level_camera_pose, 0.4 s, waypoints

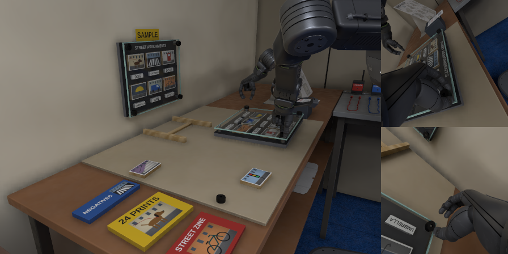R 259 293 1278, 0 100 0, -78 0 63, 26, tips 12 20 104, 20 58 105, 5 59 105, -8 34 55, -18 33 50. L 316 336 891, 1 100 -2, -23 -1 -97, 12, tips 12 -28 104, 19 -50 104, 4 -54 105, -8 -33 51, -18 -33 46. Base. Camera 394, -1 32 95, 100 2 0
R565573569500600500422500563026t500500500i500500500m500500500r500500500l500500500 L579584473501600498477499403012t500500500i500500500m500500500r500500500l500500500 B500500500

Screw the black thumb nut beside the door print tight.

L578584473500600500426499432000t501486495i500502499m501510496r500500498l500499498
